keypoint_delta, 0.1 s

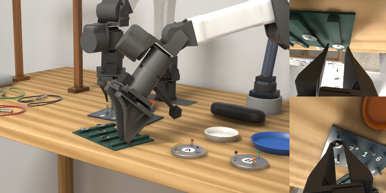R -88 311 1323, -3 100 1, 100 3 2, 21. L -37 329 1033, -56 78 -28, 45 0 -89, 34. Camera 350, 0 22 97, 100 -2 0

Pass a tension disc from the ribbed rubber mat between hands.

R500500500505500500496500499 L500504500501501500501501500
